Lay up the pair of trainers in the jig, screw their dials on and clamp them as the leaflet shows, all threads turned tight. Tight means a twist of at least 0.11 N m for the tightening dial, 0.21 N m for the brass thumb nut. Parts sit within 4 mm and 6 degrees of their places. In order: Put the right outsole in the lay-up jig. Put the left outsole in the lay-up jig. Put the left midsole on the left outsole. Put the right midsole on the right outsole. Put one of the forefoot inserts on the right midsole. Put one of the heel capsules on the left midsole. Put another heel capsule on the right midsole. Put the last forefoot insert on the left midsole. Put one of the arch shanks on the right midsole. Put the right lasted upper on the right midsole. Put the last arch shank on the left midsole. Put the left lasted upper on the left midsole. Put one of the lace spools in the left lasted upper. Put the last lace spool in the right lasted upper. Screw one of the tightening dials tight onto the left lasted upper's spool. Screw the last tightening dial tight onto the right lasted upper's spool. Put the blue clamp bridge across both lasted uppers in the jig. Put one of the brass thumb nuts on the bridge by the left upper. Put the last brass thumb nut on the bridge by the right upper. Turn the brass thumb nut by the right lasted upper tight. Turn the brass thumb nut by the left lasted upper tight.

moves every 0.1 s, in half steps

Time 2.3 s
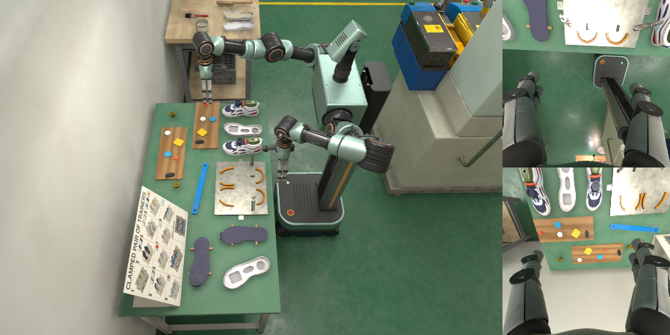C557 R454761523500600500502500400126t500425646i512574647m488574647e524728552 L533786439500600500498500600126t500575645i512426647m488426647e601711401

R505498503 L502498501
R505496503e498500500 L502494501
R505490505e500488500 L502488501
R505478505e500476500 L502476501e499476502
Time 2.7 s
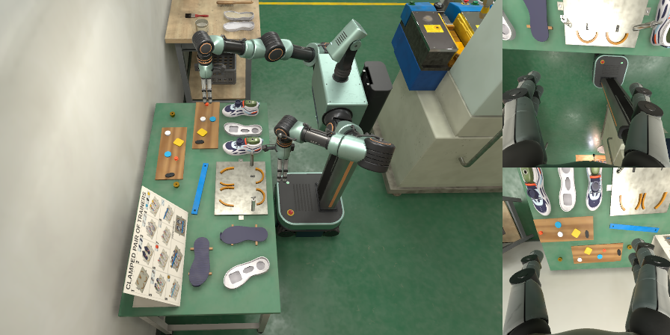C557 R454760523500600500502500400126t500425646i512574647m488574647e524727552 L533784439500600500498500600126t500575645i512426647m488426647e601710401

R505466505e498470500 L503466503e499466502
R505456503e496466501 L503456503e499454502
R505448503e492472500 L503448503e499448506
R505442503e492468500 L502440501e503440512
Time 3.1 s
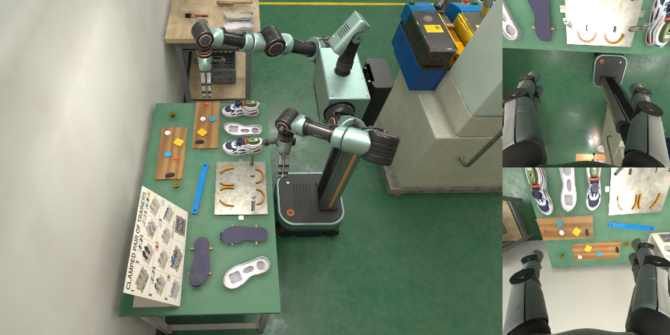C557 R454752523500600500502500400126t500425646i512574647m488574647e524720552 L533776439500600500498500600126t500575645i512426647m488426647e602702401

R505446503e496462501 L502444501e502444510
R505448505e500454500 L503446503e499448506
R505450503e500454500 L505450503e498452500
R505452503e498456500 L502452501e498454500
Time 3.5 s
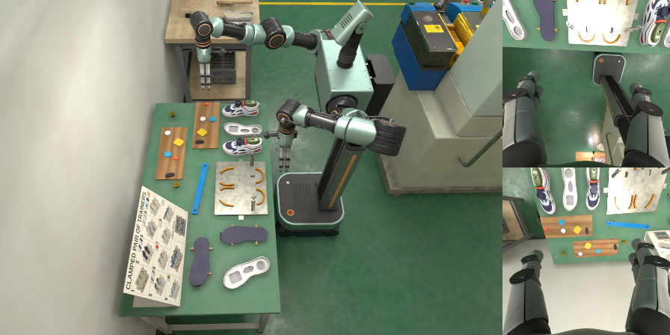C557 R454739523500600500502500400126t500425646i512574647m488574647e523710553 L533764439500600500498500600126t500575645i512426647m488426647e602691402

R505454503e498458500 L502454501e496454499
R503452503e500456500 L502450501e499450502
R503450503e500454500 L502450501e499450502
R505452505e500456500 L503452503e499452502
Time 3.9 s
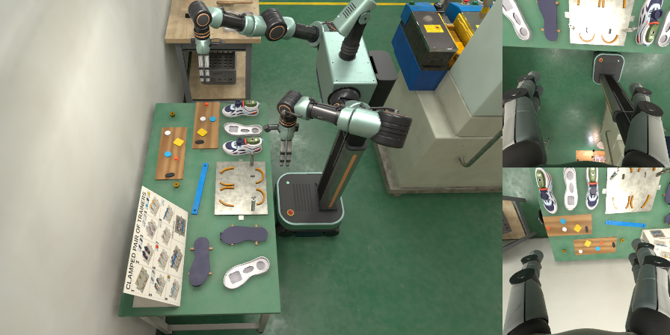C557 R454730523500600500502500400126t500425646i512574647m488574647e523701552 L533754439500600500498500600126t500575645i512426647m488426647e602681402

R505452505e500456500 L505452503e499452502
R505452503e498456500 L504452501e498452500
R505452503e498456500 L502452501e496454501
R505452503e500456500 L503452503e497450503
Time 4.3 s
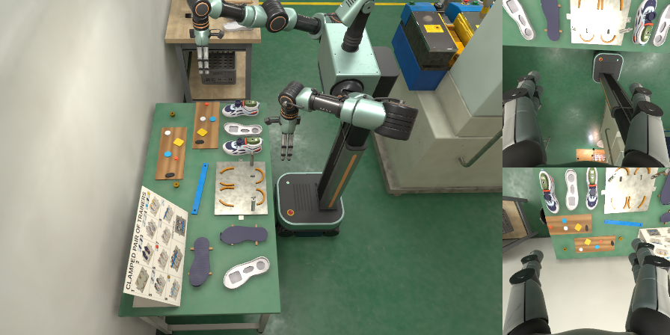C557 R454720523500600500502500400126t500425646i512574647m488574647e523691552 L533744439500600500498500600126t500575645i512426647m488426647e602671402

R505452503e500456500 L503452503e499450502
R505452505e500456500 L503452503e499452502
R505456505e498458500 L502454501e496456499
R505462505e504446501 L502460501e492462494
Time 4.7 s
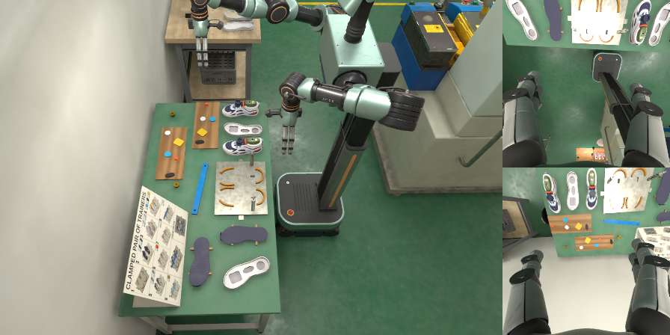C557 R454710523500600500502500400126t500425646i512574647m488574647e523681552 L533734439500600500498500600126t500575645i512426647m488426647e602661402

R505472503e506450501 L502472501e492472492
R505484503e504474501 L504486501e495484497
hold
hold
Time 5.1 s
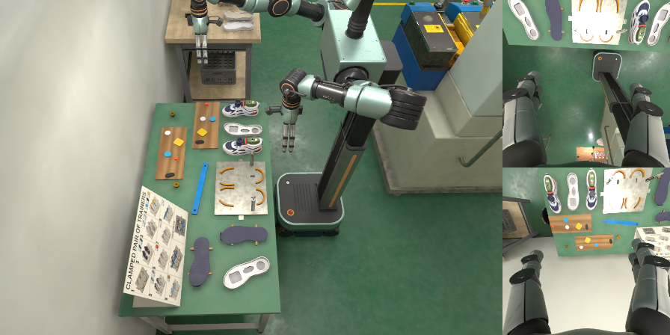C557 R454708522500600500502500400126t500425646i512574647m488574647e524674552 L533732439500600500498500600126t500575645i512426647m488426647e601658400

L503496503
hold
hold
L499510537525506500500
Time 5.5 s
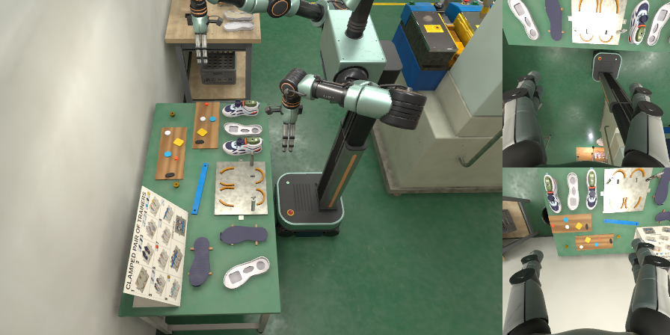C557 R454708523500600500502500400126t500425646i512574647m488574647e524675552 L533732440500600501498499600126t500575645i512426647m488426647e601658401

L495524571548514503500
L492528588562518501500
L495518598568518502500
L498508601568518502500
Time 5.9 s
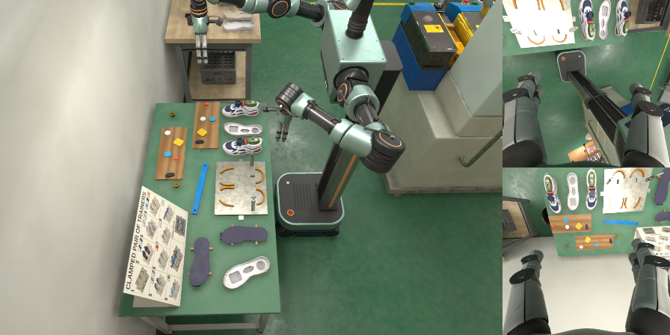C557 R454708522500600500502500400126t500425646i512574647m488574647e524675552 L531737460502589546511454588126t500575645i512426647m488426647e594685386

L503500580552514502500e459654477
L506494558533508500500e464630494
L507488554529508501500e472608503
L501496545529514508500e472600511
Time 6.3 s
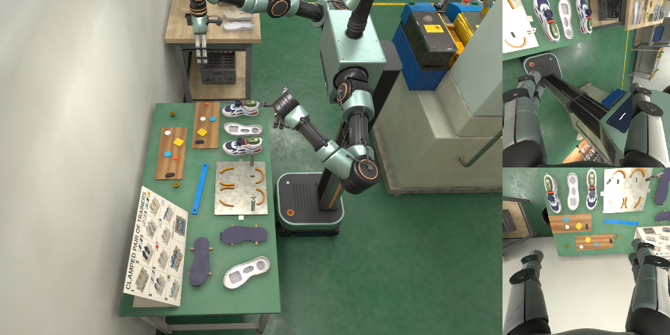C557 R454708523500600500502500400126t500425646i512574647m488574647e524675553 L531736473505573568518433572126t500575645i512426647m488426647e586713383

L472538505509528531500
L443580460486540555500
L434600438472544562500
L438606433465546560500
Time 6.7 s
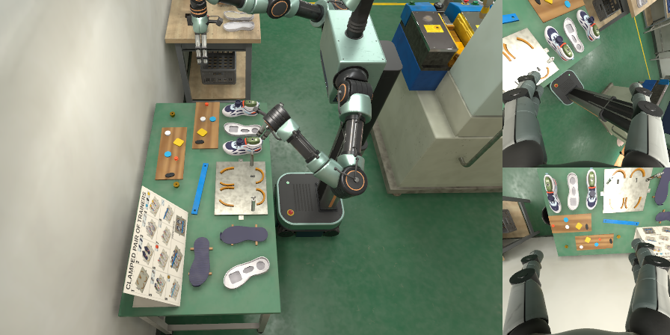C557 R454708523500600500502500400126t500425646i512574647m488574647e524675552 L521750467498578563553448566126t500575645i512426647m488426647e583732387

L446608431459546553500
L456608430457546545500
L468614427453548536500
L480616425451550526500
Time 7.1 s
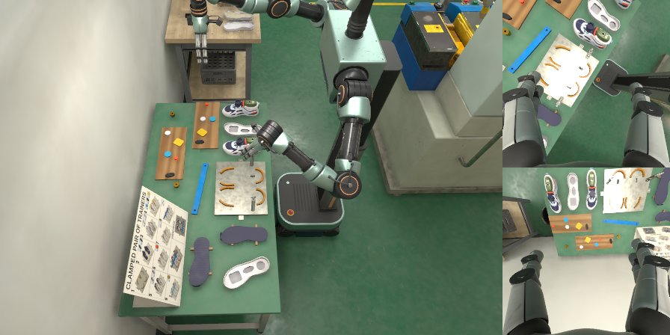C557 R454707523500600500502500400126t500425646i512574647m488574647e524675552 L510776450488592538587491548126t500575645i512426647m488426647e584748394

L496614423450550516500
L512616423448552506500
L532614427449554494500
L542602436455552486500
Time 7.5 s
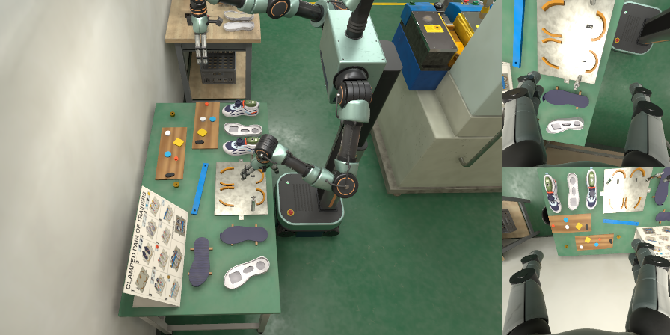C557 R454708522500600500502500400126t500425646i512574647m488574647e524675552 L513801434496600508599503512126t500575645i512426647m488426647e589763405

L532558463473532490500
L516518488
L503498497496502499500
L502496500
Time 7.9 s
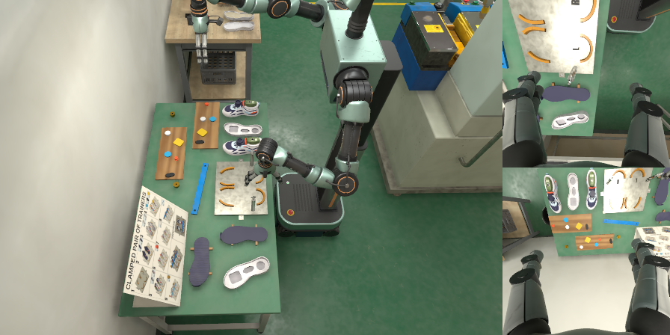C557 R454707523500600500502500400126t500425646i512574647m488574647e524675552 L516806430500600501600500502126t500575645i512426647m488426647e591768410

hold
L502498501
Lt500499500i500501500m500501500
L495510487498498500500t500491500i500509500m500509500
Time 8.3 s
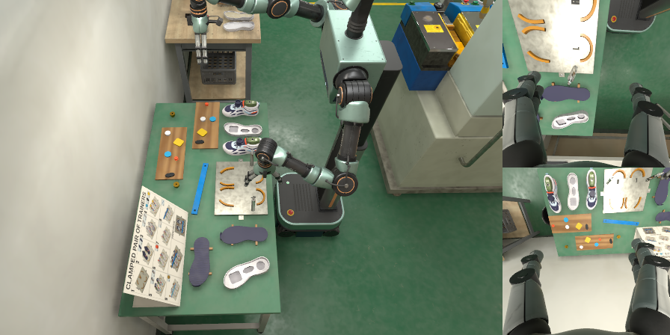C557 R454708523500600500502500400126t500425646i512574647m488574647e524675552 L516806430500600500600500502126t500574646i512427647m488427647e591769411

L482528461498494500500t500488500i500512500m500512500
L466548436500492502500t500489500i500511500m500511500
L456562420500492502500t500492500i500511500m500511500
L451570409500490500500t500493500i500511500m500511500
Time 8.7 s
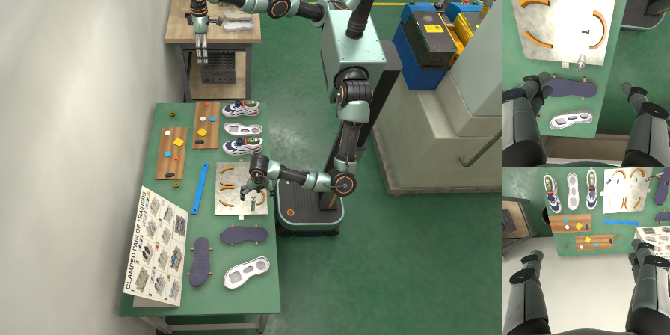C557 R454708523500600500502500400126t500425646i512574647m488574647e524675552 L509818416500600500600500508102t500561646i512442647m488442647e589768410

L450572405498490500500t500494500i500511500m500511500
L450572405499490502500t500494500i500511500m500511500
L453572408499490502500t500494500i500511500m500511500
L458562422499490502500t500493500i500511500m500511500
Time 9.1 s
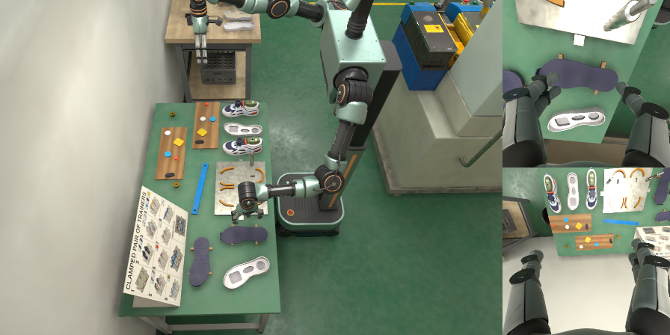C557 R454708523500600500502500400126t500425646i512574647m488574647e524675552 L498833396501600501599499515082t500554646i512455647m488455647e578768413

L466548436497492503500t500492500i500511500m500511500
L480528462t500491500i500512500m500512500
L492510485498498500500t500491500i500512500m500512500
Lt500491500i500512500m500512500
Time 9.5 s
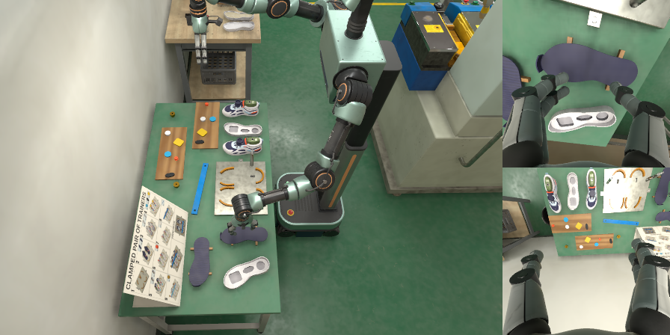C557 R454708522500600500502500400126t500425646i512574647m488574647e524675552 L494839389500600500598500518058t500543646i512468647m488468647e569767415

L503496503t500491500i500513500m500513500
Lt500489500i500513500m500513500
Lt500488500i500506500m500506500
L502496501t500487499i500505499m500505499
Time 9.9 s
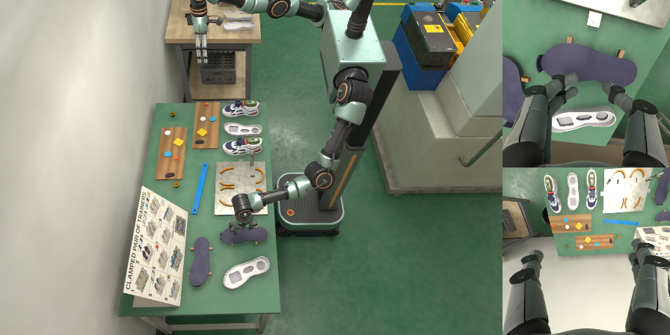C557 R454707523500600500502500400126t500425646i512574647m488574647e524675552 L494839389500600500598500518034t500531646i512480647m488480647e569768415

L502494501t500487499
Lt500495499i500506499m500506499
Lt500487495i500513496m500513496
Lt500498500i500501500m500501500
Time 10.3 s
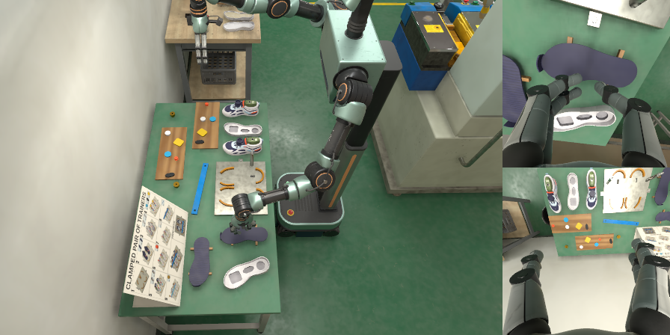C557 R454708523500600500502500400126t500425646i512574647m488574647e524675552 L494838389500600500598500518013t500518643i512488645m488488645e569767415

Lt500488497i500506498m500506498
Lt500502502i500493502m500493502 B500502498
Lt500502502 B502511488
B504525471
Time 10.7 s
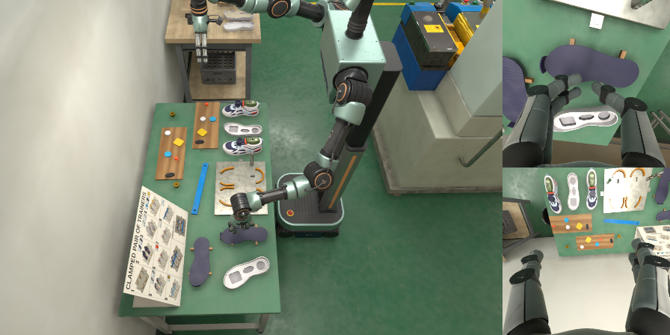C557 R454707525500600500500500400126t500425646i512574647m488574647e524675552 L491838389500600500599500516016t500517645i512484646m488484646e568767414

B507539456
B509546449
B508543453
B505530467
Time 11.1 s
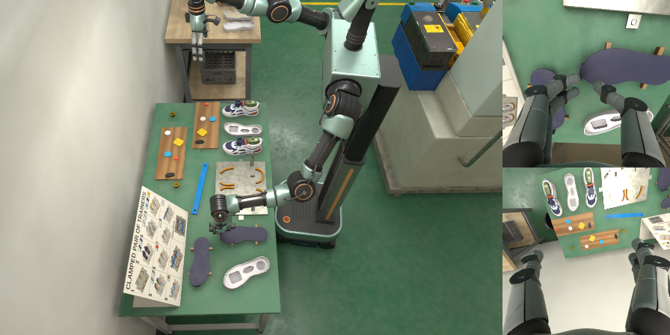C557 R451708525500600501487501401126t500425646i512574647m488574647e525675546 L470839387500600501600500503019t500519646i512483646m488483646e550767404

hold
hold
hold
hold
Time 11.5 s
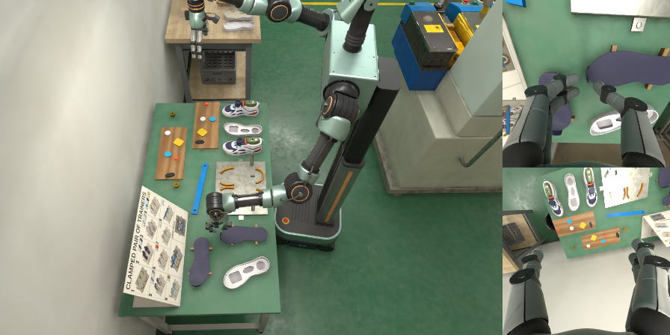C557 R452707530500600500485500401126t500425646i512574647m488574647e526675546 L469838390500600500600500501019t500519646i512483646m488483646e548768402

hold
hold
hold
hold
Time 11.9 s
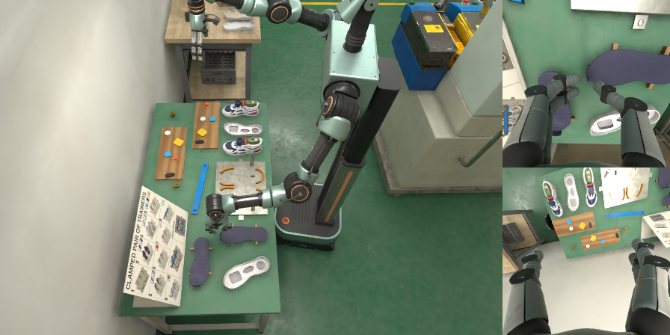C557 R451708526500600501486501401126t500425646i512574647m488574647e526675545 L469839388500600500600500501019t500519646i512483646m488483646e547767403

hold
hold
R513500509 L506496507
L506518501
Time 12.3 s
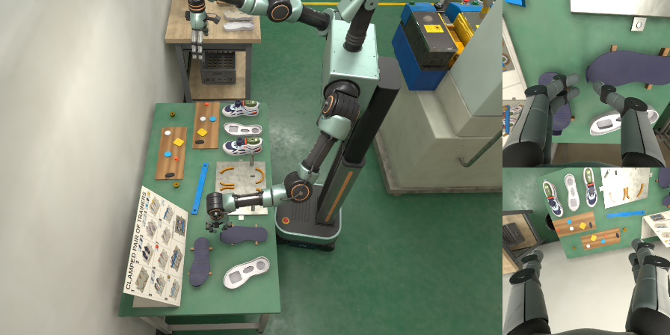C557 R452708528500600500485500401126t500425646i512574647m488574647e526675545 L469839389500600500600500501019t500519646i512483646m488483646e547768402

R507500496 L507542496
L505556497
L504554499
L505544503
